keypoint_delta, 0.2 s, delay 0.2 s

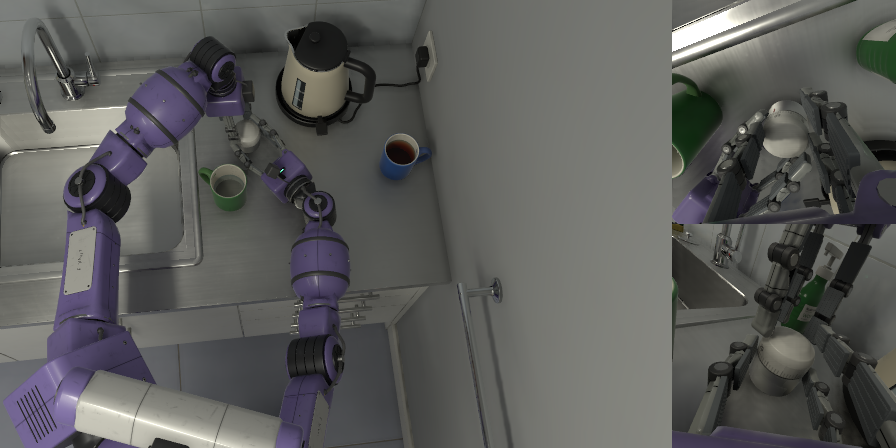R -62 1575 704, -63 20 75, 72 -22 66, 60. L -94 1546 722, 13 99 -9, -3 9 100, 49. Camera 1621, 8 95 31, 100 -8 0

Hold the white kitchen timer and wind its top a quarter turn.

R500500501506498506492503493 L505504508505500487477500498
